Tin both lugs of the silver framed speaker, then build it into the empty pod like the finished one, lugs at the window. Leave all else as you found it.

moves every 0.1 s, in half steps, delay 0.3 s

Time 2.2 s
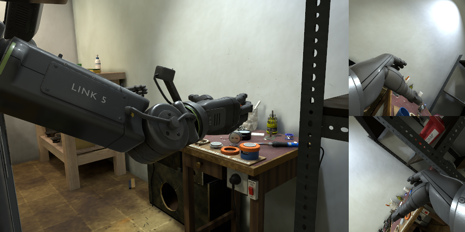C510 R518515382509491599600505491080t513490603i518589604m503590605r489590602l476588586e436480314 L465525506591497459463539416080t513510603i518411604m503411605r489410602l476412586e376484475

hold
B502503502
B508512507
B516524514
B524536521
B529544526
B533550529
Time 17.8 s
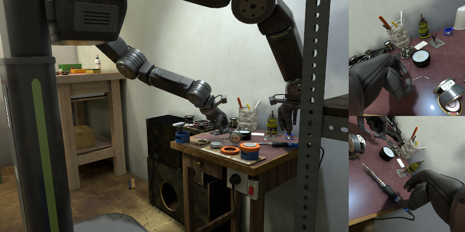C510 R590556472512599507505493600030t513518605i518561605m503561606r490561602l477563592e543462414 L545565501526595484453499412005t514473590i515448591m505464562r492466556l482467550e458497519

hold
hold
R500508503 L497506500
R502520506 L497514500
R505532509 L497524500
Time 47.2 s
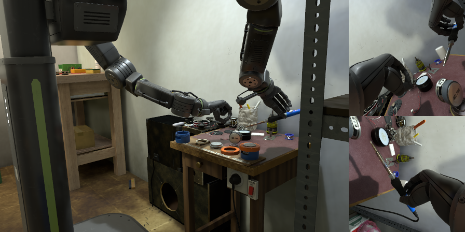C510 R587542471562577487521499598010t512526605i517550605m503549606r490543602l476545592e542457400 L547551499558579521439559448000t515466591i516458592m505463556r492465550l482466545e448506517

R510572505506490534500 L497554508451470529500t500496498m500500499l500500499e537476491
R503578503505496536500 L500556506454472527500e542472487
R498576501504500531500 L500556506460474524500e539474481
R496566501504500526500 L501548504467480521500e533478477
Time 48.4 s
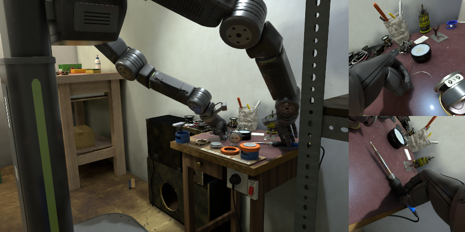C510 R592568474532595504504494600011t512526605i518550606m503549606r490543602l476545592e538476415 L545572502527595484455498411000t515466591i516458592m506463556r492465550l482466544e459498514

Rt500498500i500502500m500503500r500503500l500503500 Lt500505500i499493500m500500502r500500501l500500501
Rt500495500i500505500m500507500r500507500l500506500 Lt500506500i499491500m500500504r500500502l500502502
Rt500493499i500508499m500509499r500513500l500511500 Lt500504500i499493500m500500505l500502503
Rt501496499 Lm500500504
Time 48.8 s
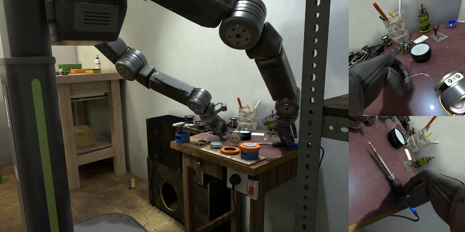C510 R592568474532595504504494600015t512524605i517552606m503551606r490546602l476547592e538476415 L545572502527595484454498411000t515468591i516456592m506463556r492465550l482466545e459498514

Ri500504500r500508500l500508500 Lr500500502
Rr500504500l500506500 Lm500500502l501500501
Ll501500501
Lr499500502l500500501
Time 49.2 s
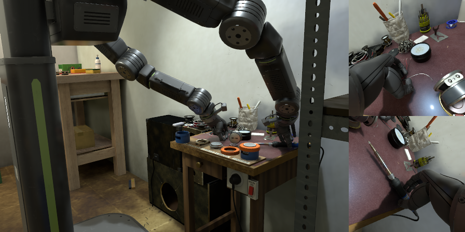C510 R592568474532595504504495600029t512518604i517560605m503560605r490558602l476558592e538476415 L545572502527595485454498411005t514473591i515448592m506463561r492465552l482468547e459498514

Ll500500501
Ll500500501
Lr500501501
Ll500499501
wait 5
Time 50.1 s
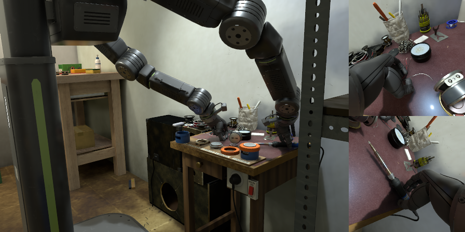C510 R592568474532595504504495600030t513518604i517560605m503560605r490561602l476563592e538476415 L545572502527595485454498411005t514473591i515448592m506463562r491466555l482467550e459498514

R497496500
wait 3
R497482500503504500500 L498484501496504495500
R495464497507508499500 L498470501493508492500e489498545
R482448489514516498500 L495450504488514486500
R467442478523524496500t500497500i500503500m500503500r500503500l501503500 L490442504487518485500t500503500i499497500
R448448465531532496500 L486440505485518483500t500508501i499492500
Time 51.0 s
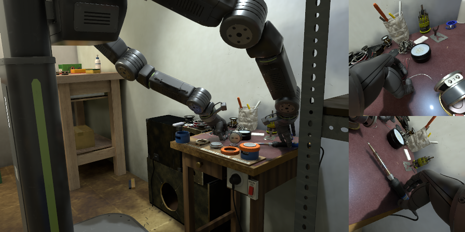C510 R592567474532595504505494600030t513518604i517560605m503560605r490561602l476563592e538475415 L545571502528595483453498412005t514473591i515448592m506463562r491466555l482467550e458498515

R436452455536536495500i500502500 L480446504487516485500t499513500i499487500
R431458446537540494500 L473456505488514486500t498514501i498485501
R432462440537540491500e370586380 L468464506489514488500t499511501
R430468436537542491500e350590402 L466470506489512488500
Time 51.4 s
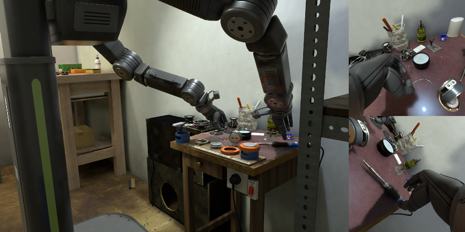C510 R586558471534593513519480596034t513516604i518563605m503563605r490563602l477565592e536473399 L544561502534590474445496417013t514478591i514443592m506463562r491466555l482467550e453498527

R421474431540542491500e319596422 L461470507489512488500t500503500
R409478423543546491500e274606446 L454468508488514486500
R398484408543548491500e235604480 L447466509488516486500
R395494398537546491500e209590526 L444464509488516486500
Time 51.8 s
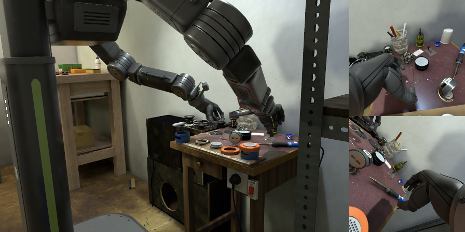C510 R572551462543587526541456580035t513515604i518563605m503563605r490564602l477565592e510490374 L538554503538585464438495422032t513491592i512430593m506463562r491466555l482467550e444499539

R392504395532540494500e207566579 L444464509488516486500
R388514399527536495500e228538624 L447464509487516485500
R394528409523532496500e281516644 L448466511487516485500
R407544425520526496500e344502634 L448466511487516485500
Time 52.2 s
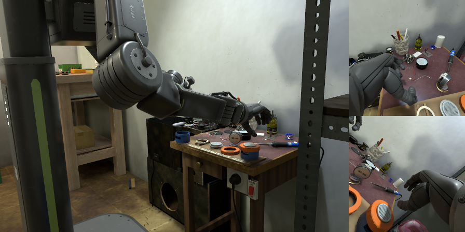C510 R557548449553578533555439557035t513515604i518563605m503563605r490564602l477565592e477502371 L531549504541580456431495427032t513492592i512430593m506463562r491466555l482467550e436499546

R430572444514520498500e417504602 L448464508488516486500
R451598463510512499500e477512568 L448464508488516486500
R472620477e523522538 L450464507488514486500
R485632486503504500500e555530521 L451466508488514486500
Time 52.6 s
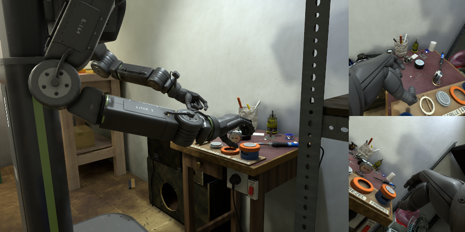C510 R539554433561572534562430537035t513515604i518563605m503563605r490564602l477565592e435507396 L521542506543572445424497435032t513492592i512430593m506463562r491466555l482467550e423496556

R498636494e581536511 L456470507489514488500
R509636498e604538512 L461476505491512489500
R520624504e620538525 L473482502493508492500
R530608510e632532538
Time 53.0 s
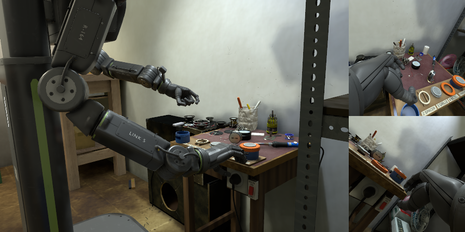C510 R536575431562570534562429533035t513515604i518563605m503563605r490564602l477565592e442512401 L512536507543565437418499442032t513492592i512430593m506463562r491466555l482467550e413492561

R536582517e623522543
R537556521
R533532522
R527514522
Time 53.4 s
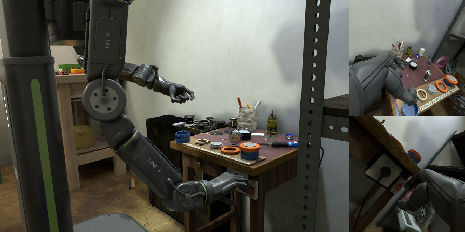C510 R540593432563570534562428533035t513515604i518563605m503563605r490564602l477565592e458517405 L509534508543562434416500445032t513492592i512430593m506463562r491466555l482467550e409491563

R521504518
R518502514
R512500511
R508500506
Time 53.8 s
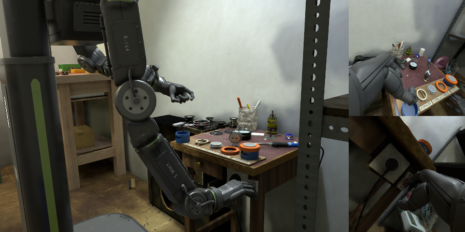C510 R546598436562571534562429533035t513515604i517563605m503563605r490564602l477565592e474518411 L509534507543562434416500445032t513492592i512430593m506463562r491466555l482467550e409491563

Ri501506500
Ri501507501
Ri501509501
Ri501510501
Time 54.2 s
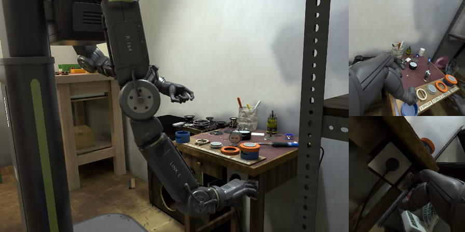C510 R547599437562571534562429533032t513515604i517558605m503563605r490564602l477565592e476518412 L509534507543561434416500445032t513492592i512430593m506463562r491466555l482467550e409491563

Ri501511501
hold
Ri501512501 L500500500
Ri501513501
Ri501514501
Ri502515501 L500500500
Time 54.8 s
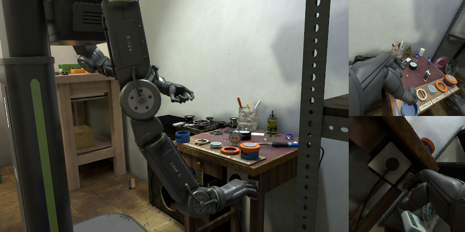C510 R547599437562571534562429533033t513515604i517558605m503563605r490564602l477565592e477518412 L509534507543561434416500445032t513492592i512430593m506463562r491466555l482467550e409491563

hold
Ri502516500
R503496503i502517500
R490486495
R474472486i501518500
R456454474
R444438469499498498500t500496500i501517499m500504500r500504500l500504500
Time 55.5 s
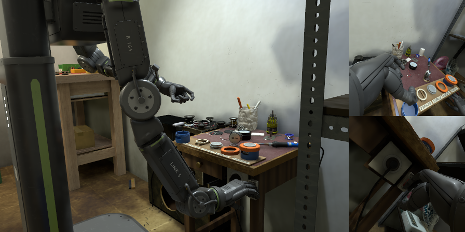C510 R547599437562571534563429533033t513515604i518560605m503563605r490564602l477565592e477518412 L509534507543562434416500445032t513492592i512430593m506463562r491466555l482467550e409491563

R444420472499494498500t500491500i500510499m500509500r500509500l500509500
R453404480497488497500t500486500i499503500m500514500r500514500l499513498
R469386492496484495500t500483500i499504500m500516500r500514500l500513496
R481374503496480495500t500483499i499505501m501517500r500517500l500512495
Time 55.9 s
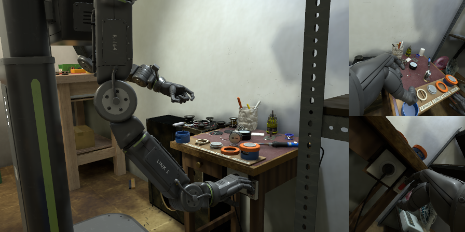C510 R542593433562571533563430534044t513514604i519578605m503564605r490564602l477567592e461517406 L509534508543561434416500445032t513492592i512430593m506463562r491466555l482467550e409491563

R489366512495476494500t500488499l500509495
R493368519495474494500i500504500r500507500
R499382530492466494500m500502500
R507402544491456492500r500501500
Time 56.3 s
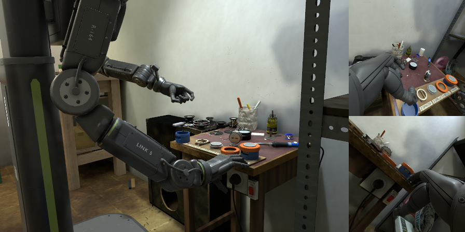C510 R536575431560571536559430541076t512495604i518585605m503583605r489583602l477583589e444510393 L509534508543561434416500445032t513492592i512430593m506463562r491466555l482467550e409491563

R519430564485440489500
R528454577484428488500
R533474586480420486500
R534484584477416486500
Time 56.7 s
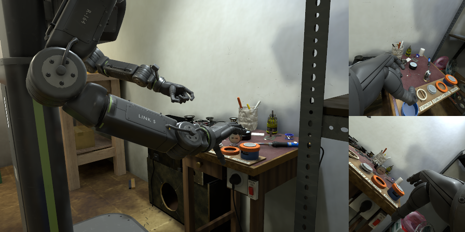C510 R536554436555572543547431555080t512489603i518587605m504589605r489590602l477585587e445502376 L509534508543561434416500445032t513492592i512430593m506463562r491466555l482467550e409491563

R532490579474414486500e707456496
R529492570474414486500e691456527
R524496561474414486500
R523498557474414486500
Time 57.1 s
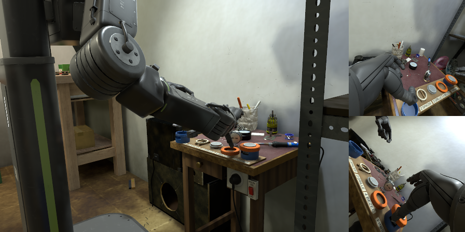C510 R540548451538574556512436576080t512489603i518587605m504589605r489590602l477585587e475496364 L509534507543562434416500445032t513492592i512430593m506463562r491466555l482467550e409491563

R522498555474414486500
R520498557474414486500
R519496558474416486500
R518496556475420487500
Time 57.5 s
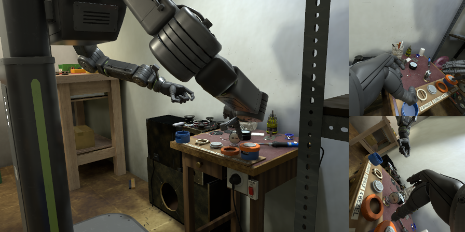C510 R544548463516580558467449579080t513489603i518587605m504589605r489590602l477585587e505490371 L509534507543562434416500445032t513492592i512430593m506463562r491466555l482467550e409491562

R514496549478432487500e569490621
R510496539484446490500e556480600
R505496524489468494500e537480563
hold
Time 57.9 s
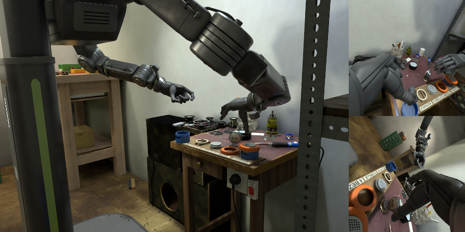C510 R547548473496587549428464558080t513489603i518587605m504589605r489590602l477585587e522489390 L509534507543562434416500445032t513492592i512430593m506463562r491466555l482467550e409491562

hold
hold
R499500498500500500500
hold
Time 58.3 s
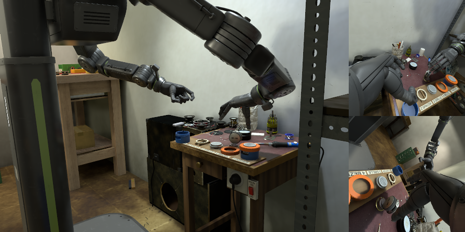C510 R548548478488591540414471542080t513489603i518587605m504589605r489590602l477585587e529486403 L509534508543562434416500445032t513492592i512430593m506463562r491466555l482467550e409491563

hold
R497498500
Rr500498500
Ri501502499r500479500l500495502
Ri502502499m501500500r501453486l502470503
Rm502500500r502451465l505450485
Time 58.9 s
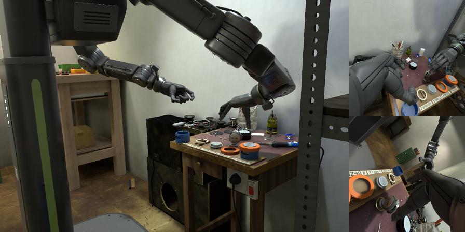C510 R548548477488591540414471541080t513489603i518587605m504589605r489590602l477585587e529486403 L509534508543562434416500445032t513492592i512430593m506463562r491466555l482467550e409491563

Rr502469455l504458464
Rr501490469l502480464
hold
Rr500500496
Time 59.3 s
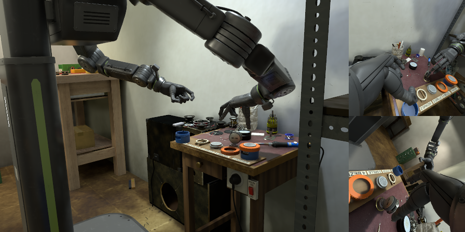C510 R548548477488591540414471542080t512489603i519586605m505589605r491537578l481541582e529486403 L509534508543562434416500445032t513492592i512430593m506463562r491466555l482467550e409491563

Rl501500498
Rl501500498 Lt500502503i501497504m499500504
Lt502507509i502490510m499495521
Rl500500498 Lt501513511i503485511m499474538
Lt500514508i506487507m501452536
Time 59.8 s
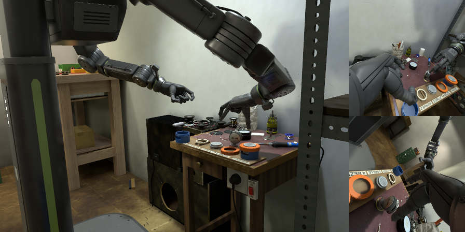C510 R548548477488591540414471542080t513489603i520586605m506589605r491534556l482532553e529486403 L509534507543562434416500445032t513492592i512430593m506463562r491466555l482467550e409491563

Lt499510503i503497503m503456520
Rl500501499 Lt499505500i502499500m500472503
Lt499502499i502499500m500488499
hold
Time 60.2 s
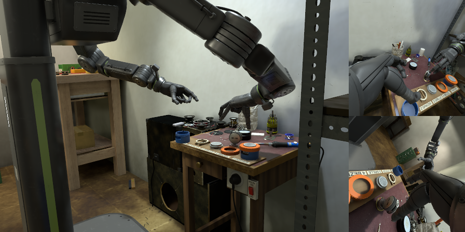C510 R548548477488591540414471542080t513489603i520586605m506589605r491534555l482532551e529486403 L509534507543562434416500445066t514505604i517411604m506441601r491466555l482467550e409491563

Rt500503501i500498500m500497500
R500504503t500509501i500493500m500491500 Lt500501500
R501512504t500511501i500491500m500488500
R501518507t500512500m500488500e506500522
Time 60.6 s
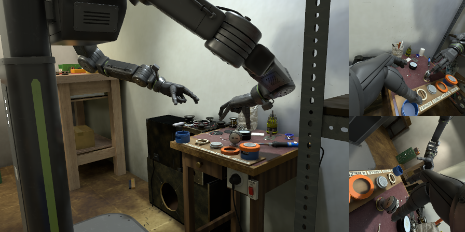C510 R548548477488591540414471542080t513489603i520586605m506589605r491534555l482533550e529486403 L509534507543562434416500445080t513510603i520411604m506411605r491466555l482467550e409491563

R501524507t500506500i501499499m500498500e505500524
R502526509t500507501i500499500m500496500l501500499e507500529
R505528509t500503500i500499500l501500500e504504531
R504526507t500503500i500496500m500495500e502504530
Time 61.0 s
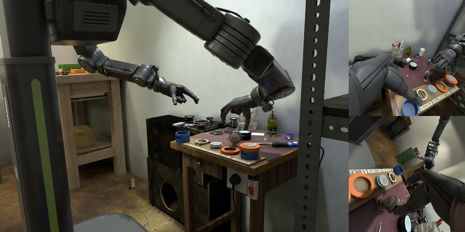C510 R548550478488591540414471542063t513501605i519576606m505577605r491534555l482533550e529487404 L509534507543562434416500445080t513511603i520411605m506411605r491466555l482467550e409491563

R502524506e501504528
R500522503t500502500i500500499
R500524500t500511499i500496500m500494499r500500499l500500499
R498522501t500499500i500499500m500499500r500500501l499500500
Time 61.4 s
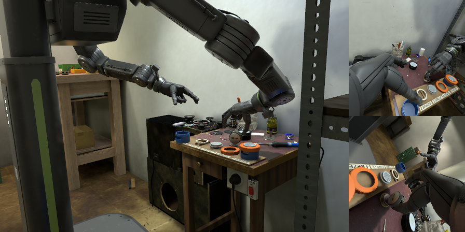C510 R549555480488591540414471541054t513507605i520574606m505573605r491534555l482533550e530487409 L509534507543562434416500445080t513511603i520411605m506411605r491466555l482467550e409491563

R500520500t500497500m500501500l500500501
R497516500t500494500r500500501l500500501
R499512498
Rt500499500
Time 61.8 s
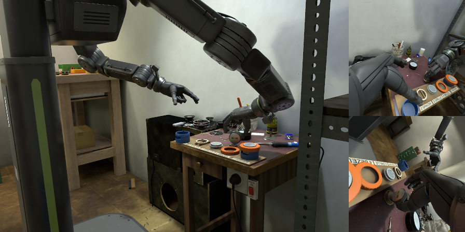C510 R550559480488591540414471541045t513512605i520571605m505569605r492534555l482533550e530488413 L509534508543562434416500445080t513511603i520411605m506411605r491466555l482467550e409491563

hold
R497500500
Rt500503500i500497500m500497500
Rt500505500i500495500m500495500
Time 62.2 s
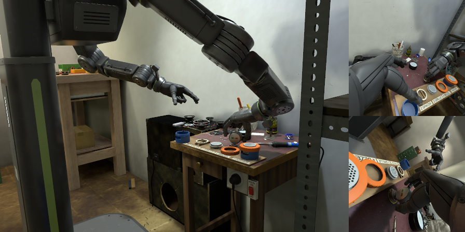C510 R550562480488591540414471542052t512507605i520571605m505571605r492534556l482533550e529489415 L509534508543562434416500445080t513511603i520411605m506411605r491466555l482467550e409491563

Ri500495500m500495500
Rt500504500i500495500m500495500
Rt500504500i500495500m500495500
Rt500504500i500495500m500495500
Rt500504500i500498500m500498500
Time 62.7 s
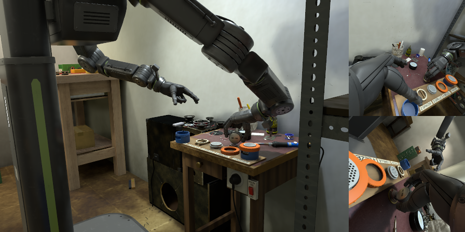C510 R549562480488591540414471542043t513511605i520567605m505566605r492534556l482533550e529489415 L509534508543562434416500445080t513511603i520411605m506411605r491466555l482467550e409491563

Rt500506499i500498499m500498499r500500499l500500499
Rt501515497i499494499m500494498r500500498l501500498
Rt502522495i499489498m500490497r500500497
Rm499489497l501500498
Rt502522494i499487497m499487496r500500498l501500498
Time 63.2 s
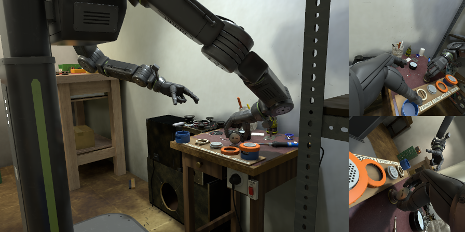C510 R549562480488591540414471542037t512513605i520563605m505563605r492534556l482533550e529489415 L509534508543562434416500445080t513511603i520411605m506411605r491466555l482467550e409491563

Rm500488497r500500498
Rr500500498l500500498
Ri499488498r500500498l500500498
hold
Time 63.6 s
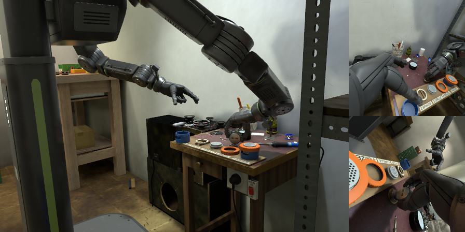C510 R549562480488591540414471542035t513515604i520563605m505562605r492533553l483533548e529489415 L509534508543562434416500445080t513511603i520411605m506411605r491466555l482467550e409491563

Rr500500498l500500498 Lt500497501i500503501m500503500
R497498500498500494500 L501498502t500492501i500509501m500509500
R496498501495500488500 L504498502498500501500t500488501i500512500m500512500
R494500502493500483500m499489496r500501498l500501499 L507496502497500503500t500494500m500506500
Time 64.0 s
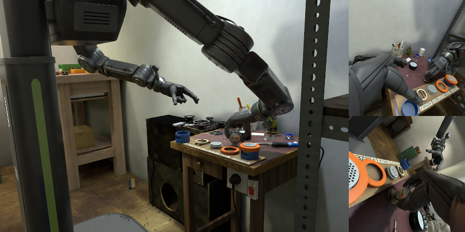C510 R549562480488591540414471542034t513515604i521562605m506562605r492533550l482533545e529489415 L509534508543562434416500445080t513510603i520412605m506411605r491466555l482467550e409491563

R491500502490500480500 L510494502495500504500t500496500i500502500m500505500
R490500504490500477500 L511494504495500504500t500498500i500501500m500502500
R490498504489500475500 L511494504497500505500t500493501i500504501m500505500r500500499l500500499
R489498502492500473500 L511494506497500505500t500498500i500501500m500501500r501500500l501500500
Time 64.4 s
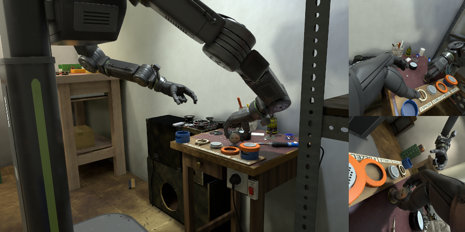C510 R549562480495593537412478542034t513515604i521562605m505562605r492534548l482534544e529489412 L510533508543561433416498445065t513500605i520424605m506421605r491466555l482467550e409490563

R489498502493500471500r500501499l500501499 L510494505t500494500i500502500m500503500r500500499l501500499
R490494501498502470500 L511494504495500504500t500501499i500498499m500499500r500500501l500500501
R490490501501502470500 L511494504495500504500
R493482501504502475500 L511494504495500504500i500498500
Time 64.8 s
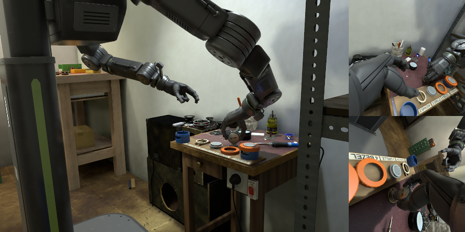C510 R548562481509595531410495543034t513515604i520562605m505562605r492534548l482534543e530486407 L512533509541561432417494445058t513496605i520426606m506425605r492466555l482467550e412489564

R492474499507500478500i498488497r499501500 L512494505495500504500e521484508
R489468502511498482500 L511494504495498504500e521484508
R483464505514492482500 L511494504497498505500e521484508
R474462510518482481500 L511494504497500505500
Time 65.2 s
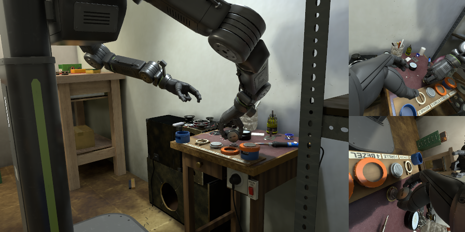C510 R547561481525592531411510544034t513515604i520562605m505562605r492535547l482535542e531484401 L514532509539560430417491445059t513496604i520424605m506424605r492466556l482467550e415487565

R464462516524470479500 L510494505497500505500
R452462524528460478500 L511494504495500504500
R446462529533452477500 L511496504495500504500
R441460533533448477500 L510498499
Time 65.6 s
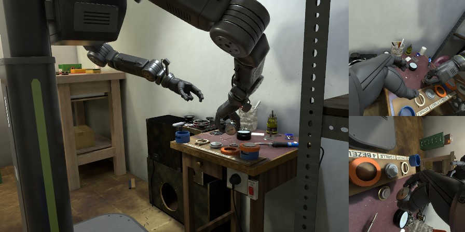C510 R545554483533585540410516540034t513515604i520562605m505562605r491536547l482535542e531481395 L517531510538559429417487445060t513497604i520424605m506424605r492466556l482467551e418484566

R440462534534446475500 L509502495497500503500
R441462533533446477500 L506506489497500503500
R445466532531450478500 L507508486
R453470528527456482500 L505510485500500503500
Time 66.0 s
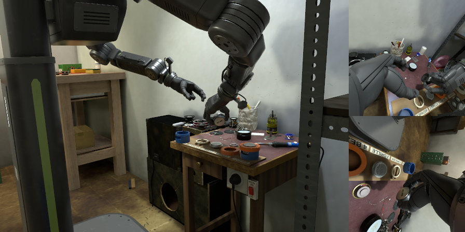C510 R535548488529571564404524517034t513515604i520562605m505562605r491536547l482535542e530481392 L519531510536559428418484446060t513497604i520424605m506424605r492466556l482467551e421483567

R462476523521466484500 L505510485500500503500
R477484513513480491500 L504508486498500501500
Rt501523495 L502506490498500501500
hold
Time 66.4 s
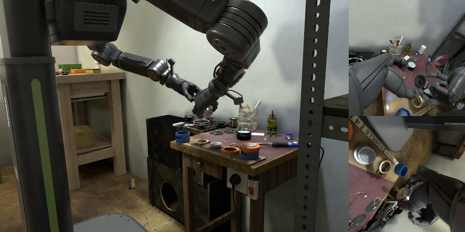C510 R526541494516555582407535494034t513515604i520562605m505562605r491536547l482535542e529482393 L520532508535558427418482446060t513497604i520424605m506424605r492466556l482467551e423484566

hold
hold
hold
hold
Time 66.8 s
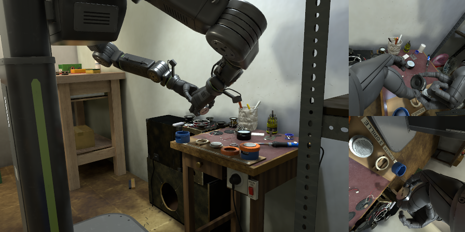C510 R524540496512551585408538490034t513515604i520562605m505562605r491536547l482535542e529483393 L521533506535558426418481446060t513497604i520424605m506424605r492466556l482467551e424485565

hold
R500500500
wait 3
L500502494500498500500
L502506490
L504510483
L505512482499498498500
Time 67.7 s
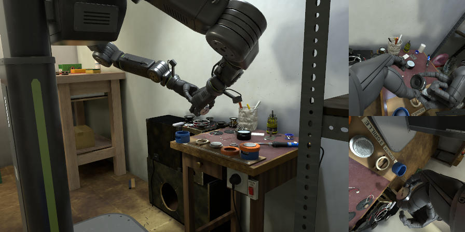C510 R524540496512551585408538490034t513515605i520562605m505562605r491536547l482535542e529483393 L521533506535558426418481446060t513497604i520424605m506424605r492466556l482467551e424485565

L507512481
L507512481
L507510483
L505510485
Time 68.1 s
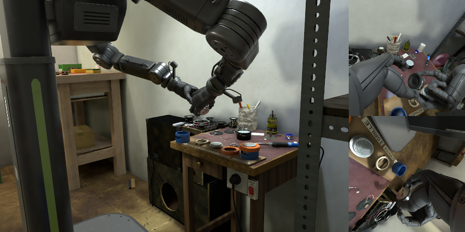C510 R524540496512551585408538490034t513515605i520562605m505562605r491536547l482535542e529483393 L522536503536558427419480445060t513497604i520424605m506424605r492466556l482467551e425488562

Rt500523494 L502510487
L502506490
L500504494
hold
